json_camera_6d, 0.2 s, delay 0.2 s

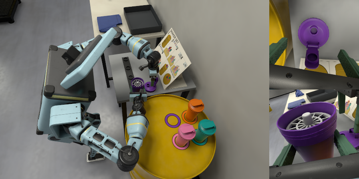R 20 -15 1185, -4 -65 76, 100 -2 3, 74. L 124 -81 1266, 0 60 80, -3 -80 60, 110. Base. Camera 1078, 1 -60 -80
{"right": {"position": [0.020, -0.015, 1.185], "rotation": [0.004, -0.756, -0.655, 0.999, -0.021, 0.030], "gripper": 0.074}, "left": {"position": [0.124, -0.081, 1.266], "rotation": [-1.000, 0.024, -0.018, -0.030, -0.801, 0.599], "gripper": 0.110}, "base": [0.000, 0.000, 0.000]}

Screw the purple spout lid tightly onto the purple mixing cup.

{"right": {"position": [0.020, -0.015, 1.184], "rotation": [0.002, -0.755, -0.655, 0.999, -0.022, 0.029], "gripper": 0.064}, "left": {"position": [0.122, -0.055, 1.300], "rotation": [-0.983, 0.150, -0.109, -0.185, -0.787, 0.589], "gripper": 0.110}, "base": [0.000, 0.000, 0.000]}
